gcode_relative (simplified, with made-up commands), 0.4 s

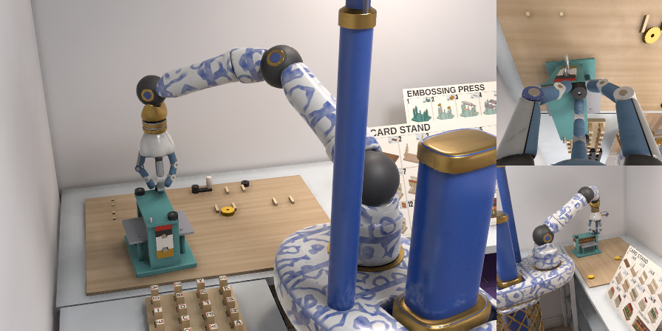R 572 259 164, 0 0 -100, -71 -70 1, 28, tips 0 -22 147, 19 11 146, -19 11 146. Base. Camera -883 790 935, 80 -43 -43, -48 -88 -1

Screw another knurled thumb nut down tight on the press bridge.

G91 G1 X0.3 Y-0.2 Z-0.2 A-0.1 B0.0 C-0.7 S20.1
M100 (thumb) 0.0 6.0 0.0
M100 (index) -4.1 -2.0 0.0
M100 (middle) 2.3 -1.6 1.0
